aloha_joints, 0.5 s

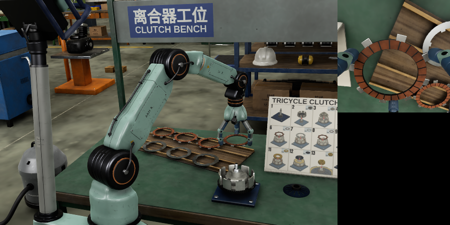R joints 28 32 77 6 62 -98, 499 -264 108, 1 0 -100, 37 93 1, 112, tips 0 -65 147, 56 32 147, -54 31 147. Torso joints 205. Base. Camera -947 -559 772, 87 35 -34, 35 -93 -7
[0.484, 0.553, 1.343, 0.101, 1.085, -1.716, 0.79, 0.000, -0.065, 0.147, 0.056, 0.032, 0.147, -0.054, 0.031, 0.147, 0.205, 0.000, 0.000, 0.000]

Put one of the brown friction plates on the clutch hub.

[0.649, 0.303, 1.685, 0.133, 1.020, -1.991, 0.68, 0.000, -0.062, 0.147, 0.051, 0.028, 0.148, -0.051, 0.029, 0.147, 0.205, 0.000, 0.000, 0.000]
